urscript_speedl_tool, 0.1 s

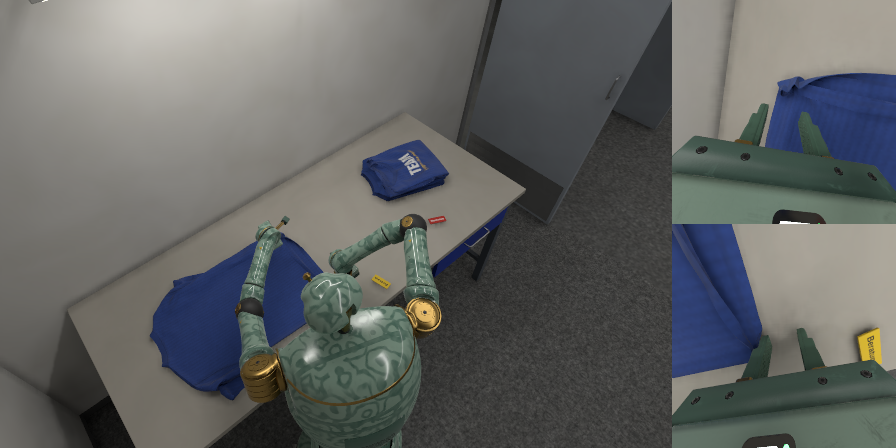R 4 1522 913, 9 99 6, 77 -11 63, 36. L -299 1438 1122, -9 77 63, 51 58 -63, 43. Base. Camera 2342, -2 77 63, 100 3 0

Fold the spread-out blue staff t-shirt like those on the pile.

speedl(in_tool([0.002, 0.040, 0.004, 0.00, 0.00, 0.00]), a=5) # right
rq_move(171) # right
speedl(in_tool([-0.046, 0.033, -0.171, -0.31, -0.23, -0.13]), a=5) # left
rq_move(155) # left
set_base([0.000, 0.000, 0.00])
